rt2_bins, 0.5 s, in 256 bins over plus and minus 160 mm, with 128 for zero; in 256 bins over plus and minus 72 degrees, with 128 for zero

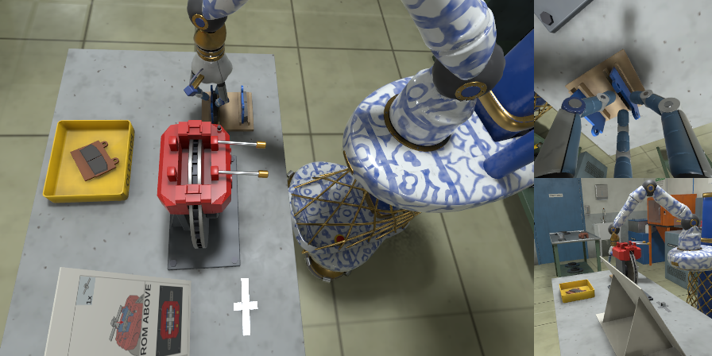R 484 -236 75, -1 0 -100, 31 -95 0, 25, tips 0 -21 147, 17 10 146, -18 11 147. Base. Camera 570 286 754, -21 -36 -91, -95 28 11

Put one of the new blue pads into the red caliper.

0 128 128 121 128 128 128 213 128 130 128 127 127 128 130 127 128 128 128 128
